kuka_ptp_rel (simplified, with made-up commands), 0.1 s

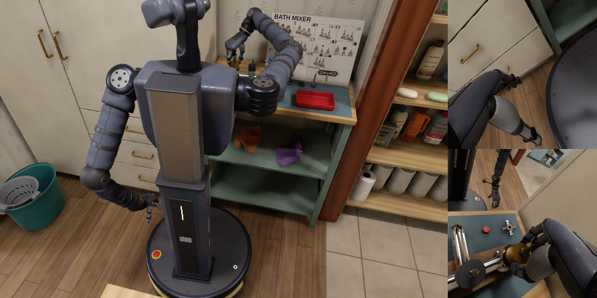R joints 90 19 -82 56 123 -97 -89, 572 -78 973, 0 1 -100, -64 77 1, 21, tips 16 22 124, 16 72 125, 7 45 63, -10 43 56, -22 42 50. L joints -46 13 -13 74 52 15 -36, 68 242 408, 0 0 -100, -100 0 0, 96, tips 15 12 123, 21 -106 124, 4 -106 125, -13 -107 122, -28 -104 102. Torso joints 626. Base. Camera -770 -229 1673, 72 10 -68, 16 -99 1

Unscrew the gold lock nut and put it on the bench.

R: PTP_REL {A1 0.02, A2 -0.06, A3 0.08, A4 -0.11, A5 0.00, A6 -0.21, A7 -0.28}
R: GRIP(8.2)
R: SET_thumb({thumb_x 0.5, thumb_y -6.2, thumb_z 1.1})
R: SET_index({index_x -0.4, index_y 5.9, index_z 1.0})
